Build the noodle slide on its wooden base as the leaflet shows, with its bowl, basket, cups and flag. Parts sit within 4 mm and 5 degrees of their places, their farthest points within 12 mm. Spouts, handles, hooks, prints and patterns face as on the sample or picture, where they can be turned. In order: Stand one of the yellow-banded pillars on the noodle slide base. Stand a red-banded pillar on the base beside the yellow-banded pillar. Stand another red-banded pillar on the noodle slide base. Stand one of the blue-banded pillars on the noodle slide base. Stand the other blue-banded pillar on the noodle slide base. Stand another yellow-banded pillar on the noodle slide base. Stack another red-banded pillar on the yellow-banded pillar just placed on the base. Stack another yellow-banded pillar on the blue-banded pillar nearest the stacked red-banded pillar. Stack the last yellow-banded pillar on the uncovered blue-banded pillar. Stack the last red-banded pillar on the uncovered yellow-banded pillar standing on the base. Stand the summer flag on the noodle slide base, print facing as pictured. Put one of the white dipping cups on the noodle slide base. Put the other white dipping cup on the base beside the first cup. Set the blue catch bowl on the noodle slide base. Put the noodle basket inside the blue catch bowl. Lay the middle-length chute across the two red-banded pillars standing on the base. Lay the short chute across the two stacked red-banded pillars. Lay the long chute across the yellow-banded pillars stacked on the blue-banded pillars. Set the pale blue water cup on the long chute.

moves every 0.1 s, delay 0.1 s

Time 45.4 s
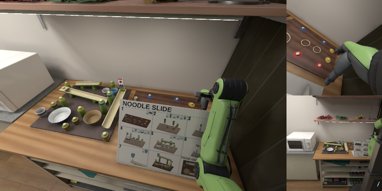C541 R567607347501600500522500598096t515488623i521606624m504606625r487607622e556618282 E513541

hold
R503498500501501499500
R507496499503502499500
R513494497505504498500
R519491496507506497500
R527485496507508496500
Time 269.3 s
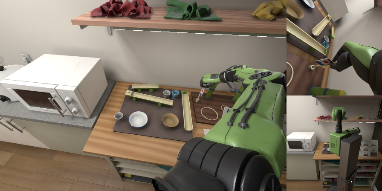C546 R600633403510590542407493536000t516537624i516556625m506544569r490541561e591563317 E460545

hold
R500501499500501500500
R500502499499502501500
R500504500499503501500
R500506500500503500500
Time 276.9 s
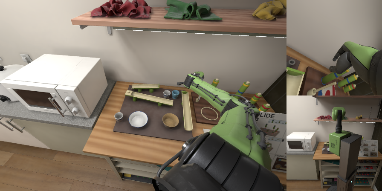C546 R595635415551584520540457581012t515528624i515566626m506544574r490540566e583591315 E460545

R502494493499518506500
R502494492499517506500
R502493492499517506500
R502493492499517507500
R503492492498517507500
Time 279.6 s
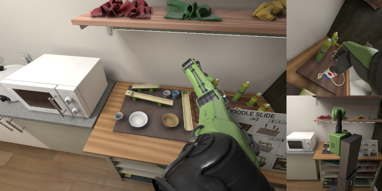C546 R600634402522597505597478493012t515528624i515566626m506544574r490540566e567592327 E460545

R498513499500495497500
R499515500500496499500
R500513500500497500500
R500510500
R500506500
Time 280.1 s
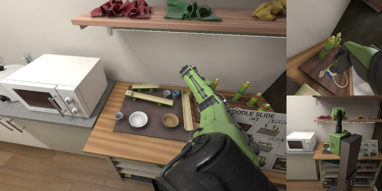C546 R599641402526596507597474502012t515528624i515566626m506544574r490540566e568596323 E460545

R499502500
hold
hold
Rt500505500i500495500
Rt500506500i500494500
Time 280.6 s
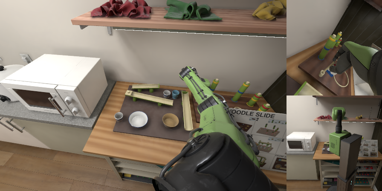C546 R599642402525596507597474502011t515528624i515565626m506544574r490540566e568596323 E460545

Ri501493500
Rt500504500i501493500
Rt500504500i501494500
Rt500504500i501493500
Rt500504500i501494499
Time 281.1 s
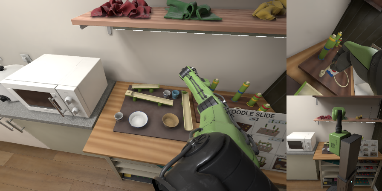C546 R599642402525596507597475502000t515535625i516556626m506544574r490540566e568596323 E460545

Rt500502499m500500499
Rt500504498i500496498m500500497r500500498
hold
Rt501504499m500500497r500500497
R500500500m500500498r500501498
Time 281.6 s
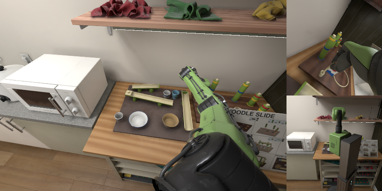C546 R599642402525596507597475502000t515535624i516554626m506544571r490540564e568596323 E460545

R500499500
R500496500
R499492500500501500500
R499489499500502500500
R499487499500503500500
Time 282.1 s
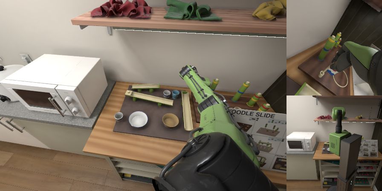C546 R599639402526596507597474501000t515535624i516554626m506544570r490541562e568595324 E460545

R498485499500503500500
R498485499500502500500
R499491499
R500497499
hold
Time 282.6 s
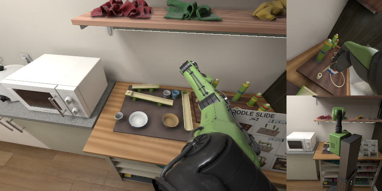C546 R598634402526596506597474498000t515535624i516554626m506544570r490541562e569593325 E460545

hold
R500492500500501500500
R499484500500501499500
R495477499500499498500
R489474498500496496500
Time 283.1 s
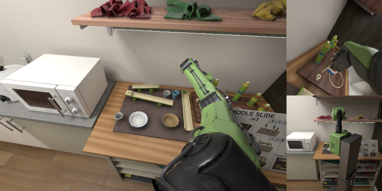C546 R597628402527596506596473498000t515535624i516554626m506544570r490541562e570591325 E460545

R478474496499492495500
R467479494499488495500
R460487492499485495500
R457494489499483495500
R458498488500482496500
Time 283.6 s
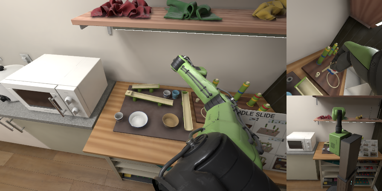C546 R582618399534593512592465517000t515535624i516554626m506544570r490541562e574592322 E460545

R461500488500482497500
R464501488500482497500
R467500488501482497500
R470499489501483498500
R474499490501484498500
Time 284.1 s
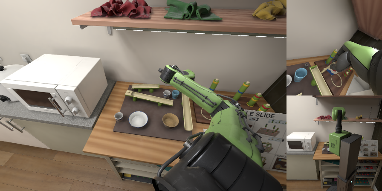C546 R563617392534591525578458546000t515535624i516554626m506544570r490541562e579595317 E460545

R480500491501487498500
R485500493501490499500
R491500497
R497500499
R499501500500500500500
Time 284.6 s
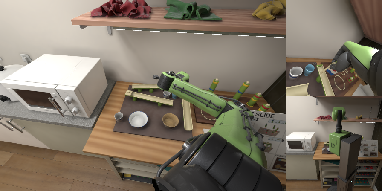C546 R554617389531589532567455559000t515535624i516554626m506544570r490541562e582594314 E460545

hold
hold
R500499500 B499500506
B496500516
B493500528
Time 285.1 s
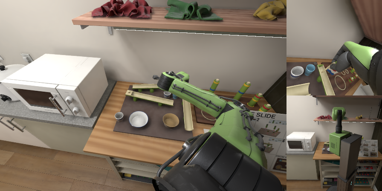C546 R554617389531589532567455559000t515535624i516554626m506544570r490541562e582594314 E460545

B490500538
R499499499 B488499548
B486499557
R499500500500499500500 B484499564
R499500500 B482499569
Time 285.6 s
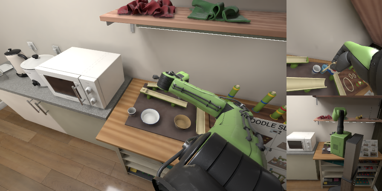C546 R554617389531589532567455559000t515535624i516554626m506544570r490541562e584594313 E460545

B481499574
B480499577
B480499578
R499500500 B481498578
B481498576
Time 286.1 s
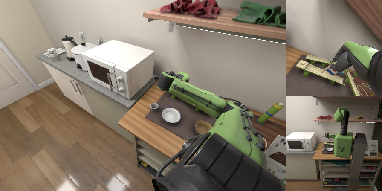C546 R554617389531589532567455559000t515535624i516554626m506544570r490541562e584594313 E460545

B482499570
B483499564
B485499559
R500500500 B487499551
B490499542
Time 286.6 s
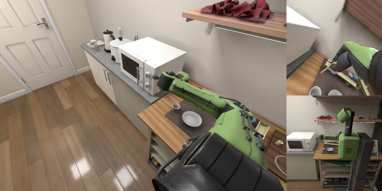C545 R554617389531589532567455560000t515535624i516554626m506544570r490541562e582594314 E460545

R501500500 B492499531
B495499520
hold
R501500500500501500500 B494500496
B483500483
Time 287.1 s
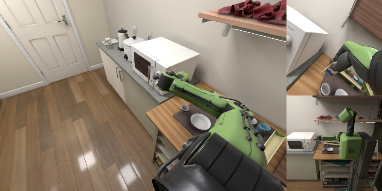C546 R555617388531589532567455559000t515535624i516554626m506544570r490541562e583594314 E460545

B469500470
B457501457
R504498496 B447502446
B442503441
B440503440
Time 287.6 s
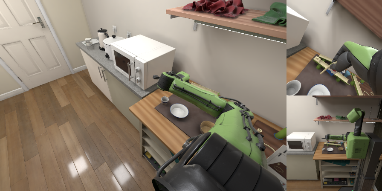C546 R555618389531589532567455559000t515535624i516554626m506544570r490541562e582594314 E460545

B442503443
B447503448
B455502456
R498500500 B467502468
B480501480
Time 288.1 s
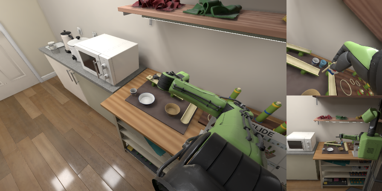C545 R554617389531589533567455559000t515535624i516554626m506544570r490541562e581594315 E460545

B493501492
R496501503 B503501492
B509501480
B514500463
R502500499 B518500449
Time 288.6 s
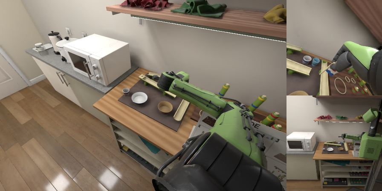C546 R555617389531589532567455559000t515535624i516554626m506544570r490541562e583594314 E460545

B521500439
R500500501 B523499432
B525499427
R501500500 B526499425
B525499426
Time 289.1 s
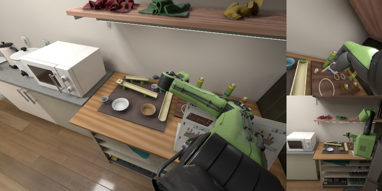C546 R555617389532589532567455559000t515535624i516554626m506544570r490541562e583594314 E460545

B524499429
B522499436
B518499446
R499499499 B514499458
R499499499 B510500473
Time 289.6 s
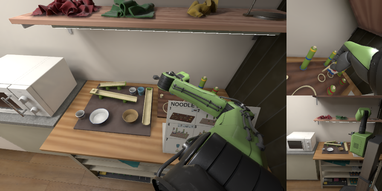C546 R555618388532589532567455559000t515535624i516554626m506544570r490541562e582594314 E460545

B505500488
hold
R499499499
hold
hold
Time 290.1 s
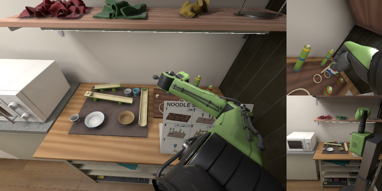C545 R554617389531589532567455559000t515535624i516554626m506544570r490541562e582594314 E460545

hold
hold
R500500500
hold
hold
R496501503501495500500
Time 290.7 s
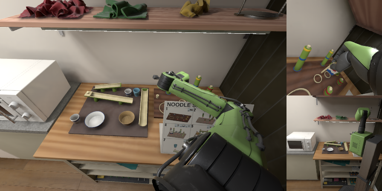C546 R554617389531589532567455559000t515535624i516554626m506544570r490541562e582594314 E460545

R492501507502491499500
R489501510502487499500
R487501511503484499500
R486501512504483499500
R485500512504483499500
